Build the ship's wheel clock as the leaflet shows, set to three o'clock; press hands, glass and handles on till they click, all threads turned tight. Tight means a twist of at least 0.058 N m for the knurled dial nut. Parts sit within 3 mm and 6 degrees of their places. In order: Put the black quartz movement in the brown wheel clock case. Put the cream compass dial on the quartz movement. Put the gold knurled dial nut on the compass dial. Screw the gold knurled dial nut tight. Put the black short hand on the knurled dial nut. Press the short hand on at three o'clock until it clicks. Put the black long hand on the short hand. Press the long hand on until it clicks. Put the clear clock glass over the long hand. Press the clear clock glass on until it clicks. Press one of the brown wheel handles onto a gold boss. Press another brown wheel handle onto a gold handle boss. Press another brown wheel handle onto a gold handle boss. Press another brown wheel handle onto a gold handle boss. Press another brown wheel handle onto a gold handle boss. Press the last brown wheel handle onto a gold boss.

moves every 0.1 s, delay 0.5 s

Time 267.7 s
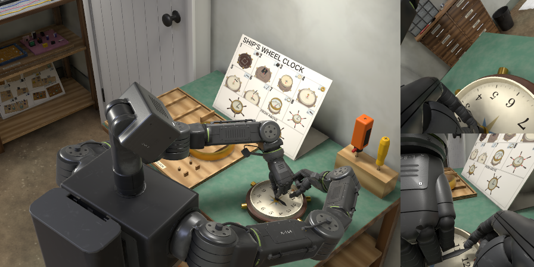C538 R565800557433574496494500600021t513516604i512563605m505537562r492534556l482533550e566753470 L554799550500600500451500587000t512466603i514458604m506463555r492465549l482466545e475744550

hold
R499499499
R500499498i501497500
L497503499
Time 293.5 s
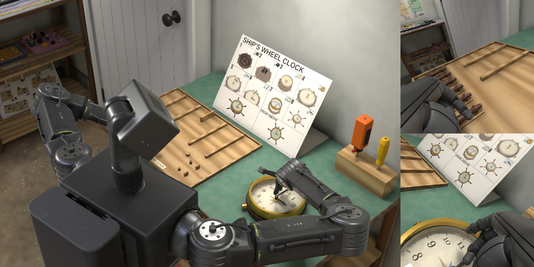C538 R553792551477597511540499592031t513523604i520588605m505545606r492534555l482533550e576730454 L459797614540588524551501414012t513478604i513444605m505463562r491467555l482467550e386727572

Rt500504500
hold
R500500499t500504500
Rt500504500
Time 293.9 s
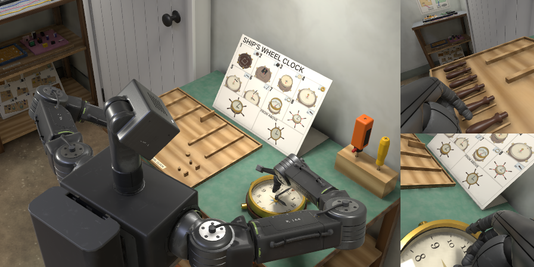C538 R552793553480598507534500594026t513526604i520588605m505542605r492534555l482533550e575729458 L451800619537588530564499423012t513478604i513444605m505463562r491467555l482467550e384729571

Rt500504500
Rt500504500
R501500497t500502499i500499500 L501499499
Rt500505498i500496501m500497498
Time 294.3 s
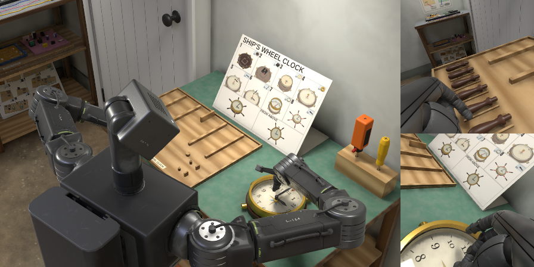C538 R552793553481598507533500594022t513530605i520588605m505542605r492534555l482533550e575729458 L451800619536588530565499424012t513478604i513444605m505463562r491467555l482467550e384729571

Rt499502500i500498501m500499500
Ri500495500
hold
Rm500499499
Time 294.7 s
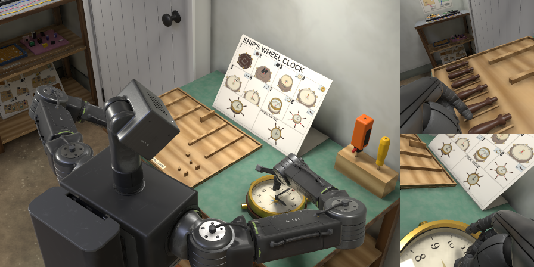C538 R552793553481598507533500594018t513534605i520587605m505542606r492534555l482533550e575729458 L451800619536588530565499424012t513478604i513444605m505463562r491467555l482467550e384729571

Ri500496499
Ri500495500
Ri500495500
Ri500494500
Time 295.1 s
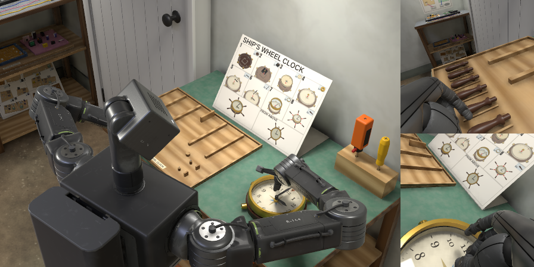C538 R552793552481598507533500594014t513535605i520582606m505543606r492534555l482533550e575729458 L451800619536588530565499424012t513478604i513444605m505463562r491467555l482467550e385729571

Ri500495500
Ri500494500 L499501500
Ri500494500 L498506502e504498502
Ri500495500 L497510503
Ri500495500 L497512503
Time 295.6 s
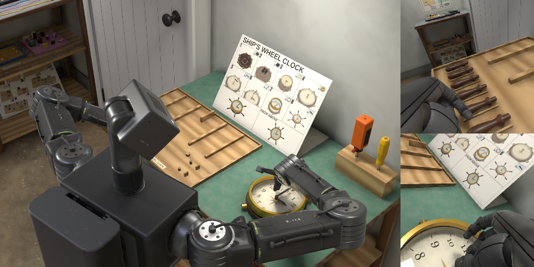C538 R552793552481598507533500594011t513535605i520576605m505543606r492534555l482533550e575729458 L451800619536588530565499424012t513478604i513444605m505463562r491467555l482467550e385729571

Ri500495500 L497512502
Ri500495500 L498511501
R499499499i500495500 L499509500
Ri500495500 L499506499
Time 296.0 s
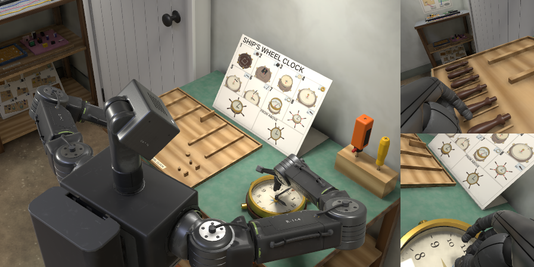C538 R552793552481598507533500594008t513535605i520569605m505543606r492534555l482533550e575729458 L451801620536588530565499424012t513478604i513444605m505463562r491467555l482467550e385729571

Ri500495500
Ri500495500
Ri500495500 Lt500496500i500503500
Ri500495500 Li500504500
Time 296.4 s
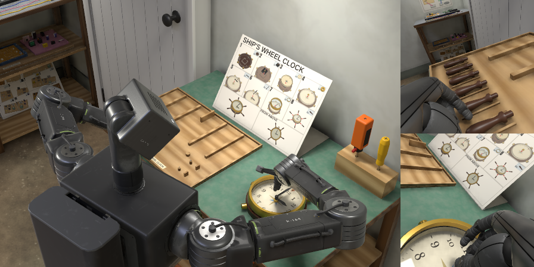C538 R552793552481598507533500594005t513535605i520563605m505543606r492534555l482533550e575729458 L450805621536588530565499424012t513478604i513444605m505463562r491467555l482467550e386730572

Ri500495500 Lt500496500
Ri500495500 L500499499t500501500i500504500
Ri500495500 Lt500502500i500504500
Ri500495500 Li500504500
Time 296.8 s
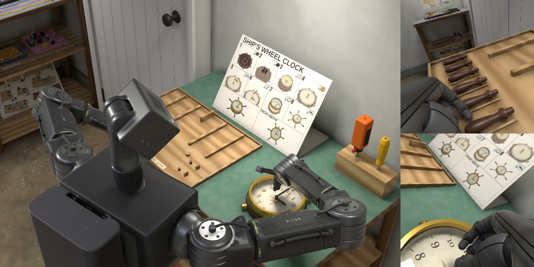C538 R552793552481598507533500594001t513536605i520556605m505543606r492534555l482533550e575729458 L450807621536588530565499424012t513478604i513444605m505463562r491467555l482467550e387730572

Ri500495500 Lt500499500i500501500
Ri500495500 Lt500494499i501504499m500500499r500499499l500500499
Rt500505498i500499499m500497499 L499499498m500500497r500500498l501500498
Ri499499499r500500499l501500499 L496499495r500500497
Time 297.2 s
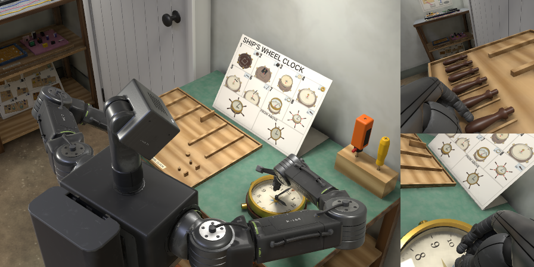C538 R552793552481598507533500594000t513536605i520550605m505543606r492534555l482533550e575729458 L450807621536588530565499424008t513476604i513448605m505463562r491467555l482467550e387730572

Rr500500498 L493499493m500500497l501500498
Rt500505498m499497498l500500498 L491499491i500504499m500500498
Rr500500498l500500498 L491500492t500498499i500502499m500500499
Lt500499500i500501500m500500501r500500501l500500501
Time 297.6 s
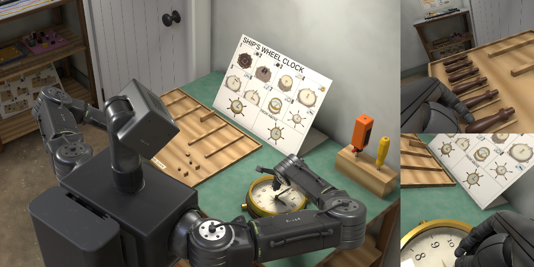C538 R552793552481598507533500594000t513535605i520545606m505543606r492534555l482533550e575729458 L450807621536588530565499424007t513476604i513450605m505463562r491467555l482467550e387730572

Rr500501498l500501498 L496502497t500501500i500499500
Rt500505499 L499503498t500502500i500498500
L499504498t500502500i500497500
Lt500502500
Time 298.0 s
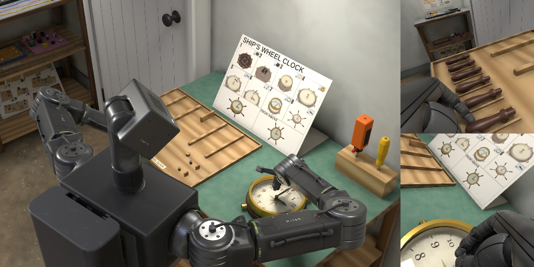C538 R552793552481598507533500594000t513537604i519545605m506542606r492534554l482533549e575729458 L448806619536588530565499424005t513475604i514451605m505463559r491467553l482467547e385730571

Lt500503500i500497500
Rm500497499 Lt499504500
Lt498498501i499502501m500500503r500500502l500500502
Li499501501
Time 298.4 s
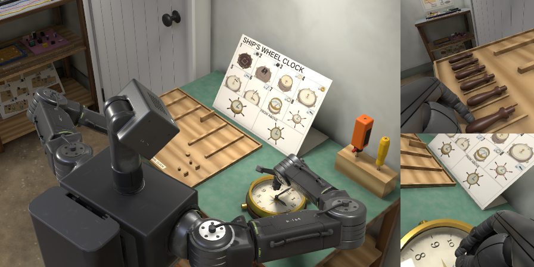C538 R552793552481598507533500594000t513537604i519545605m505542605r492534551l482534546e575729458 L447807618536588530565499424007t513476604i513450605m505463559r491467553l482467548e383731571

Li499503501
Lt499495500i499500500
Lt499496499i500505498l501500500
Lt500492498i501509497m500500497r500500498l501500498
hold
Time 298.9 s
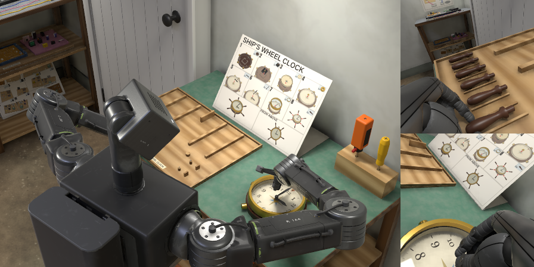C538 R552793552481598507533500594000t513537605i519545605m505543606r492534551l482534546e575729458 L447807618536588530565500424007t514476604i514449605m505463560r491467554l482467549e383731571

Lt499492498r500500497
Lm500500497l500500498
L500503500
Lm500500497r500500498l501500498
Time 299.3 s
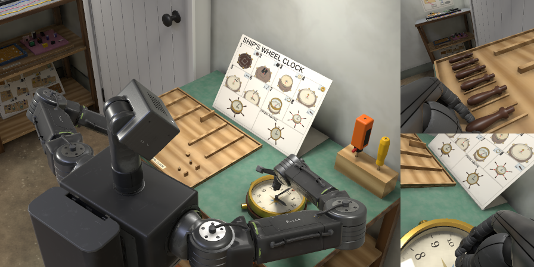C538 R552793552481598507533500594000t513537605i519545605m505543606r492534551l482534546e575729458 L447807618536588530565500424006t514475605i513450606m505463562r491467556l482467550e383731571

hold
Lm500500497r500500498l500500498
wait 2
Lr500499499l500499499
hold
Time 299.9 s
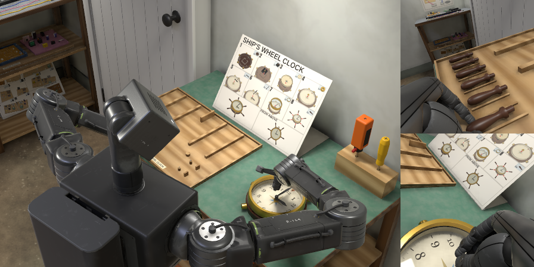C538 R552793552481598507533500594000t513537605i519545605m505543606r492534551l482534546e575729458 L447807618536588530565499424005t514475605i513452605m505463557r492467552l482467546e383731571

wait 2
Lt498492498r500499499l500499499
L500502500
R500501500 L500500500
R500502500 L501496500500501500500
R499505499 L505488498500504500500
R499507498 L510479496501508500500
R499507498 L520472491501513500500t500494498i501505498r500499500l501500501
R500507498 L529471488501519500500i501504499m500500501r500500501l501501501
R500506499t500504498 L537479486500522500500m500500502l501501502e506490504
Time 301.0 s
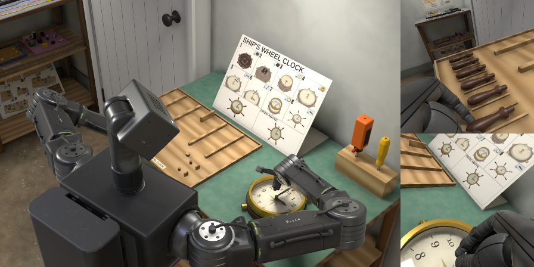C538 R552793552481598507533500594000t513537605i519545605m505543606r492534551l482534546e575729458 L447807618536588530565499424005t514475605i513452605m505463554r492465548l482465544e383731571

R500507498m500498499 L542488485500525500500t501495499r500500502
R500509498 L545495484500525500500i500506498
R500509498 L547499483500526500500
R500510497m499499500 L547500482500526500500
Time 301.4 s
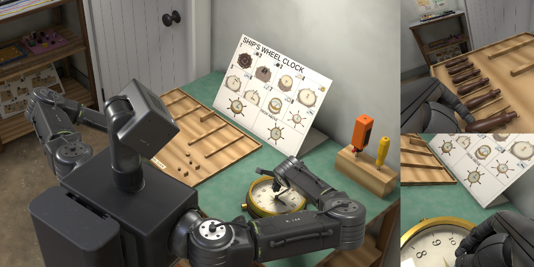C538 R552795552481598507533500594000t513537605i519545605m505542606r492534551l482534546e575730458 L449802617538588528560500420005t512474605i513451605m505463554r492465548l482465544e382729570

L547501482500526500500t502494498i501506498
Rt501510496i499495498m499497500 L547501482500526499500t502493498e524497509
Rt502516493i499493497m500494498r500501498l500500499 L548502483500526499500i501507498r500500499e527497509
Rt502516493i499493497m500493498l500501498 L548501482500526499500t501492498i501508498m500500499l500500499
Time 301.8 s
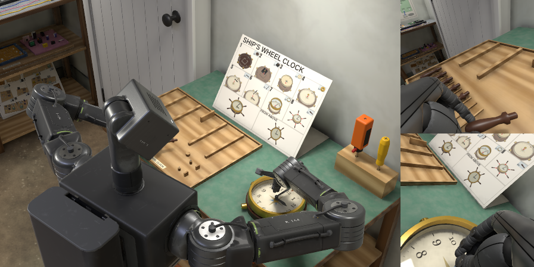C538 R552795553481598507533499594000t513537604i519545605m505541604r492534551l482534546e575730458 L462797613543588518538500408005t512474604i513450606m506463556r492465550l482466545e384727571

Rr500500498 L548501482500526500500m500500498r500500498
Rr500500498l500501498 L548500482500526500500
Rt501514494 L548501483500526500500l500499499
L548501483500525499500e537495507
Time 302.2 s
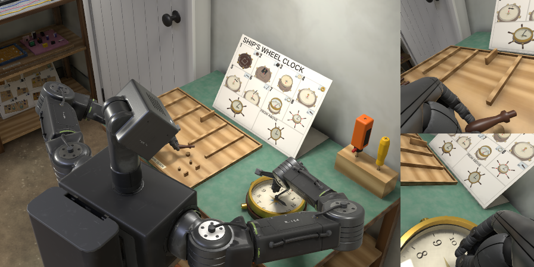C538 R552796553481598508533499594000t513537604i519545605m504541603r492534551l482534546e575731458 L476798607546588505511500401004t513474604i513451605m506463556r492465551l482466546e391727574

Rr500501499 L548501482500525499500
L549500482500525499500
L548502482500526500500
L548502482500526500500
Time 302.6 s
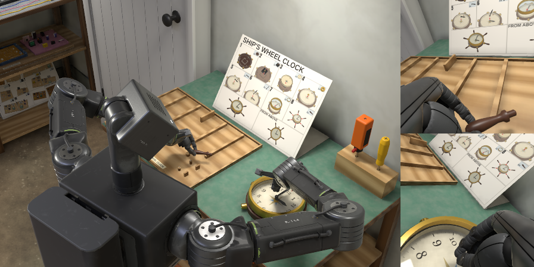C538 R552796553481598508533499594000t514540603i520545605m505540602r492535549l482535544e575731458 L491798602546588492483500401004t513474604i513451606m506463555r492465549l482466545e399726577

L545505482500525500500
L539511482500524500500
L531516483500522499500
L521517485501518499500
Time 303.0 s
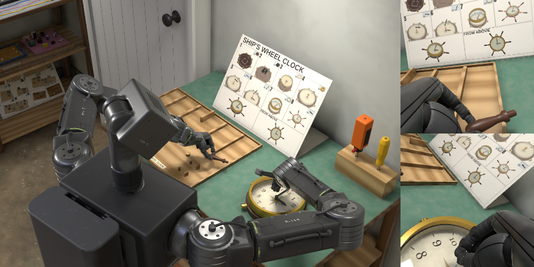C538 R552796553481598508533499594000t514541603i520545605m505540602r492536547l482535543e575731458 L506799596542588479457500410004t513474604i513451606m506463555r492465549l482465544e411724578

L514514488501514499500
L507509492
Lt501493499i501507498
Lt501494499i501506498
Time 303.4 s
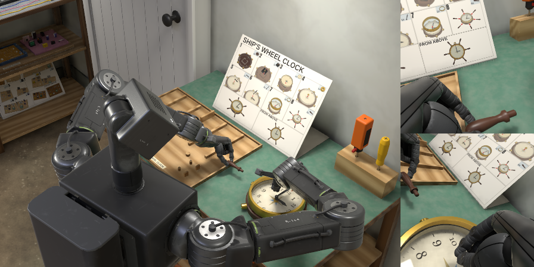C538 R552796553481598508533499594000t514541603i520545605m505540602r492536547l482535543e575731458 L520801590535588468434499425004t513474604i513451606m506463555r492465549l482465544e428720578

Lt501495499i501505498m500500501r500500501l500501501
Lm500500502
hold
L501500498r500500501l500500501
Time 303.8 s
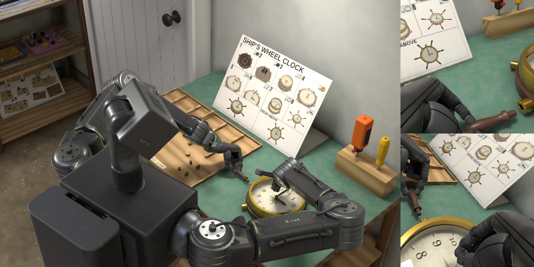C538 R552796553481598508533499594000t514541603i520545605m505540602r492536547l482535543e575731458 L525806587530588463422500438004t513474604i513451606m506463555r492465549l482465544e440718575

L503501497497499498500
L505502495495499496500
L505502495495499496500
Rt500505499i499496499m500498501r499501498l500501498 L504501495
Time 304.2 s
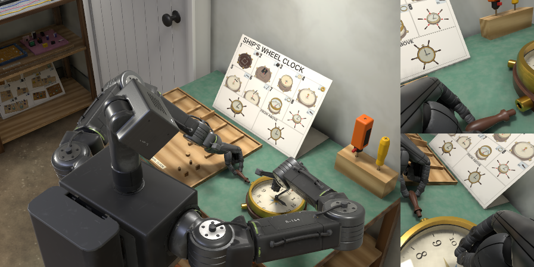C538 R552796553481598508533499594000t514541603i520545605m505540602r492536547l482535543e575731458 L525806586529588463421500439005t513474605i513451606m506463555r492465549l482466545e440719575

Rt500503499i499497499r499500500l501500500 L503501496
Rt500509496i498494498m500496500 L502500496
Rt501513494i498491497m500494499 L502499496
L502499496
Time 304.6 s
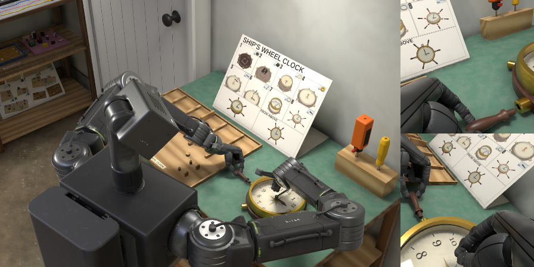C538 R552796553481598508533499594000t514541603i520545605m505540602r492536547l482535543e575731458 L526807586531587461421500438005t513474605i513451606m506463556r492465550l482466546e440720575

L502499497
L502500498
Ri497493497 L502501498
hold
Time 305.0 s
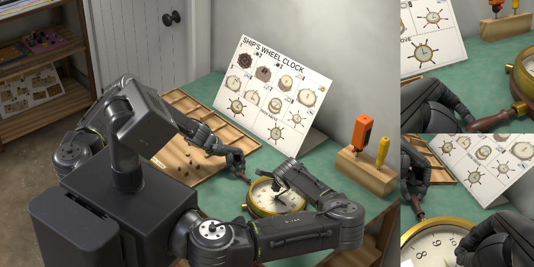C538 R552796553481598508533499594000t514540604i520546606m505540603r491536547l482535543e575731458 L527807585533585459422500438005t513474605i513451606m506463556r492465550l482466546e440722575

L501500497
hold
hold
hold
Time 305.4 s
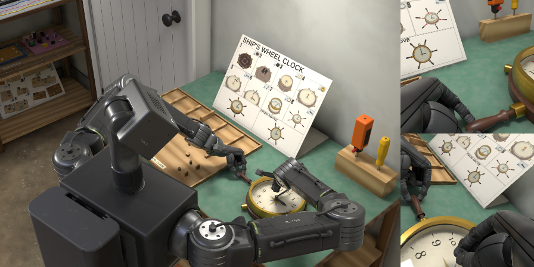C538 R552796553481598508533499594000t514541604i521545606m506539603r491536547l482535543e575731458 L528807584533585459422500438005t513474605i513451606m506463556r492465550l482466546e440722575

Rr500500499 L501499495503500502500t501492498i501508498m500500501
L502498492505501504500t502485495i502515494
L503497490505501504500t504476490i505524489m500500499r500500499l501500499
L504498490t505472487i506528485m500500498r499499498
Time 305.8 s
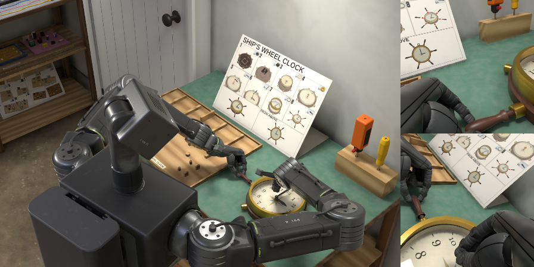C538 R552796553481598508533499594000t514541604i520546606m506539603r491536547l482535543e575731458 L528807584533585459422500438005t513474605i513451606m506463556r492465550l482466546e440722575

L505499490l500499498
L505500490t504472487i506529484m500500498r500499498
L505500490m500500498
L505500489i506528485l500500499
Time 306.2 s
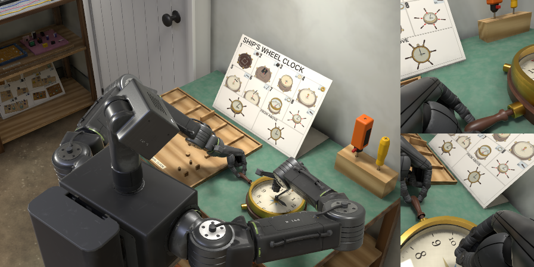C538 R552796553481598508533499594000t514540604i520545606m506539603r491536547l482535543e575731458 L528807583532586460422500438004t512473604i513451606m506463557r492465550l482466546e440722575

Rt500513494 L505500490
Rm499497499 L504501490
Rt500512494 L503501492
L502500492
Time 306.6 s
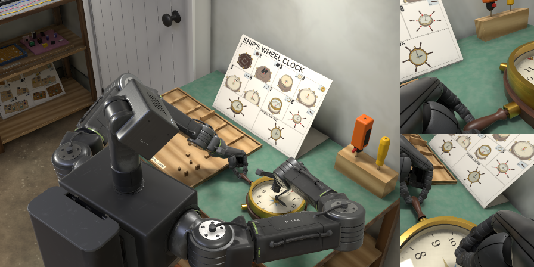C538 R552796553481598508533499594000t514540604i520545605m506539603r491536547l482535543e575731458 L529807582529588463421500438002t512472604i513451605m506463555r491464549l482465544e440722575

Rt501514494m500496499 Lt507473488m500499499r499500499
L503500493
hold
hold
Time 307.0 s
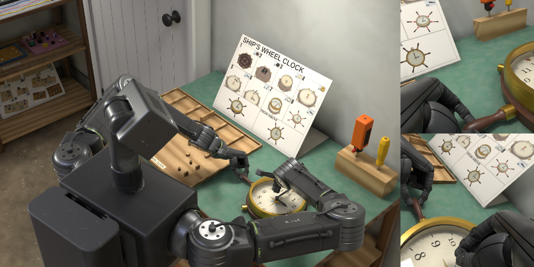C538 R553796552481598507533499594000t514540604i520545605m505538603r491536547l482535543e575731458 L529806580529588463422500438002t511472604i513451606m506463554r492464548l482465543e440723575

R498506499t500512494i499494497m499498499 L502500499500501500500t505479492i504522490
R498504499 L501500504t502493498i502508498
Rt500514494i498493497r500500501 L504500506503502502500t500501500i500499500
R499503498 L509500506506502504500
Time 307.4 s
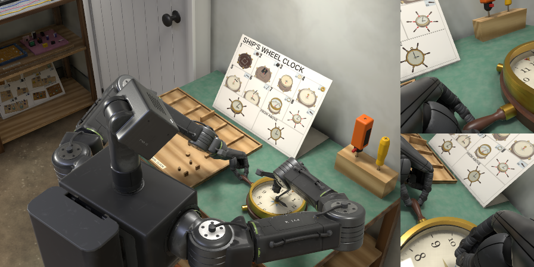C538 R553796552481598507533500594000t514539604i520545605m505537603r491536547l482535543e575731458 L529807579529588463422500438003t512472604i513451606m506462553r491464547l481465543e439723576

R499503496m500497499r500501500 L515499507510503507500t499499500i499500500
R499503496t501513494 L520498509514504510500e546480477
R499503495 L525497508517505512500t501495499e546485475
R498503495 L528497507519506513500e540496477
R498503495 L530498504520506513500t501492498e534505479
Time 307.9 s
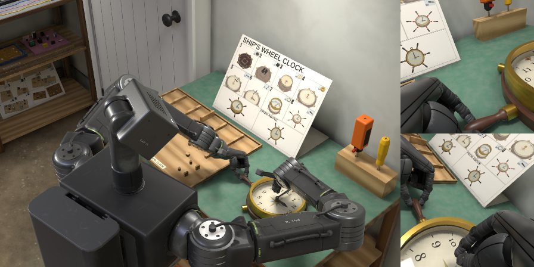C538 R552796552481598507533500594000t514540603i520545605m505537602r491536547l482535543e575731458 L530807580529588463421500439005t512474604i514450606m506462553r491464547l481465543e441722575

R497503496 L530499502520506513500t501492498e531512480
R497503496 L531499500520506512500t502491498e531518480
R497503496 L531499499520506512500e530520478
R498503496 L528499498518506510500t503492498e526521480
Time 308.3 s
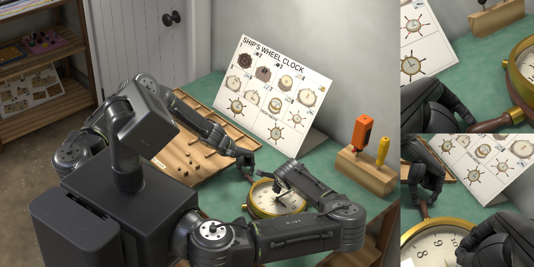C538 R553796552481598507534500594000t514541603i520546605m505538602r491537547l482535543e575731457 L535807583519594473419500442009t511478605i513450606m506462553r491464547l481465543e452716570

L523499497515505508500t504494498i500499499e522519482
R498503497 L515498497511503505500t505501499i500492499m500500502r500500501l500500501e515514488
L508497498t506503499i500490498m500502504r501503503l501502503e507509494
Lt506503500i500492500m500503505r501502505l500501503
